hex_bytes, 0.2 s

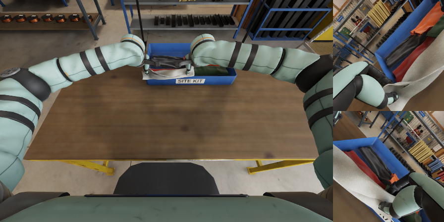R 96 416 466, -3 100 2, -3 -3 100, 4, tips 13 33 104, 18 47 105, 3 51 105. L -88 418 466, 4 100 2, -2 2 -100, 9, tips 12 -31 103, 17 -45 105, 4 -61 104. Base. Head 0 55. Camera 558, 0 86 52, 100 0 0

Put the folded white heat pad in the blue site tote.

7C88A580A800800800FFF80080080080080080080080080083175A811800800800FFF800800800800800800800800800800800800800800
